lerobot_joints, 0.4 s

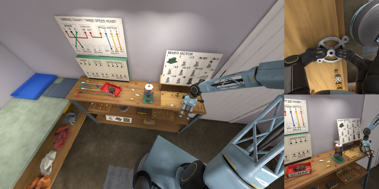R joints 18 41 39 122 -49 33 -135, 592 127 6, 0 0 -100, -98 -20 0, 19, tips 0 -24 157, 30 123 158, 0 19 160, -30 123 158. Torso joints 531. Camera 14 242 807, 50 31 -81, 53 -85 0
{"j1.pos": 18.2, "j2.pos": 41.3, "j3.pos": 38.6, "j4.pos": 122.2, "j5.pos": -49.0, "j6.pos": 33.0, "j7.pos": -135.1, "grip.pos": 13, "thumb_x.pos": 0.0, "thumb_y.pos": -24.0, "thumb_z.pos": 156.9, "index_x.pos": 30.3, "index_y.pos": 123.1, "index_z.pos": 158.3, "middle_x.pos": 0.0, "middle_y.pos": 18.7, "middle_z.pos": 159.9, "ring_x.pos": -30.3, "ring_y.pos": 123.4, "ring_z.pos": 158.2, "t1.pos": 531.2}

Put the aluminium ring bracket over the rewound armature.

{"j1.pos": 20.9, "j2.pos": 38.7, "j3.pos": 42.1, "j4.pos": 122.2, "j5.pos": -45.4, "j6.pos": 36.1, "j7.pos": -138.1, "grip.pos": 2, "thumb_x.pos": 0.0, "thumb_y.pos": -20.5, "thumb_z.pos": 156.2, "index_x.pos": 30.3, "index_y.pos": 110.0, "index_z.pos": 168.4, "middle_x.pos": 0.0, "middle_y.pos": 13.8, "middle_z.pos": 158.6, "ring_x.pos": -30.3, "ring_y.pos": 110.9, "ring_z.pos": 168.1, "t1.pos": 531.3}
